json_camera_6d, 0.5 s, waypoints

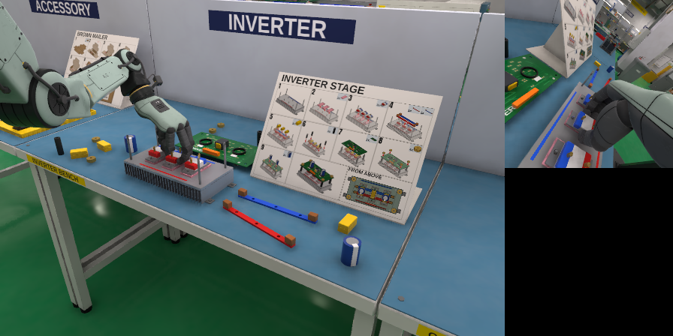R -205 -35 1024, 4 89 46, 83 22 -51, 29, tips 19 31 148, 30 78 150, 8 79 150, -13 52 67. Base. Camera 517, 0 -89 -46
{"arm": {"position": [-0.205, -0.035, 1.024], "rotation": [0.551, -0.407, 0.729, 0.834, 0.221, -0.506], "gripper": 0.029, "thumb": [0.019, 0.031, 0.148], "index": [0.030, 0.078, 0.150], "middle": [0.008, 0.079, 0.150], "ring": [-0.013, 0.052, 0.067]}, "base": [0.000, 0.000, 0.000]}

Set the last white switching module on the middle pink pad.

{"arm": {"position": [-0.205, -0.035, 1.024], "rotation": [0.550, -0.407, 0.729, 0.834, 0.221, -0.506], "gripper": 0.032, "thumb": [0.019, 0.030, 0.148], "index": [0.031, 0.080, 0.150], "middle": [0.008, 0.080, 0.150], "ring": [-0.013, 0.051, 0.068]}, "base": [0.000, 0.000, 0.000]}
